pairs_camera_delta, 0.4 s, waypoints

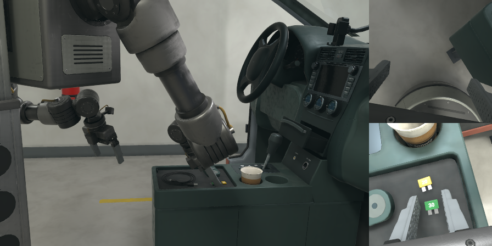R 100 186 1147, 51 82 27, 13 24 -96, 32. L -262 113 1200, 20 85 49, 79 15 -59, 110. Camera 439, 2 -98 -22

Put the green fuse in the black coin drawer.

R: position x=+0 y=+0 z=+0 rotation rx=-0.1 ry=-0.2 rz=+0.1 grip=-8 | L: position x=+0 y=+1 z=+0 rotation rx=-0.4 ry=-0.2 rz=+0.6
